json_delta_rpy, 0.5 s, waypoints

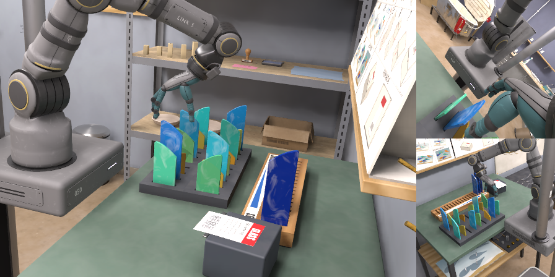R 319 150 190, 1 0 -100, -99 -12 -1, 74, tips 12 -4 105, 18 83 106, 3 83 105. Base. Camera 652 -805 498, -23 91 -34, 96 27 8

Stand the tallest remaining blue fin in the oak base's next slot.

{"arm": {"position": {"x": -1.9, "y": 1.5, "z": -42.1}, "rotation": {"roll": -0.1, "pitch": 0.0, "yaw": 2.3}, "thumb": {"thumb_x": 0.1, "thumb_y": 0.5, "thumb_z": 0.0}, "index": {"index_x": -0.1, "index_y": -0.3, "index_z": 0.0}, "middle": {"middle_x": 0.0, "middle_y": 0.3, "middle_z": -0.2}}, "base": {"forward": 0.1, "left": 0.0, "turn_left": 0.0}}
